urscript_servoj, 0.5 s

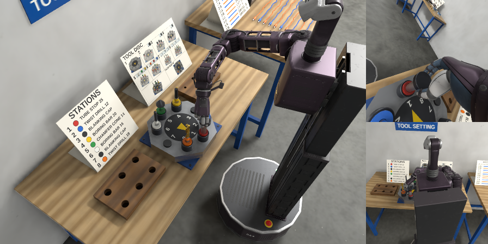R joints 72 16 -87 99 89 -57 -28, 383 128 973, 1 0 -100, -28 96 0, 40, tips 14 12 105, 21 66 105, 5 64 105, -8 35 48, -18 35 43. Torso joints 737. Base. Camera 220 920 1997, 19 -58 -79, -95 -32 1
servoj([1.2624, 0.2722, -1.5226, 1.7334, 1.5513, -0.9930, -0.4916])
rq_move(128)
set_thumb([0.014, 0.012, 0.105])
set_index([0.021, 0.066, 0.105])
set_middle([0.005, 0.064, 0.105])
set_ring([-0.008, 0.035, 0.048])
set_little([-0.018, 0.035, 0.043])
set_torso([0.737])
set_base([0.000, 0.000, 0.0000])

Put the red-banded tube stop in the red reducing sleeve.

servoj([1.2391, 0.2721, -1.5333, 1.7221, 1.5344, -0.9798, -0.5065])
rq_move(175)
set_thumb([0.015, 0.044, 0.096])
set_index([0.019, 0.050, 0.102])
set_middle([0.005, 0.049, 0.101])
set_base([0.000, 0.000, -0.0005])
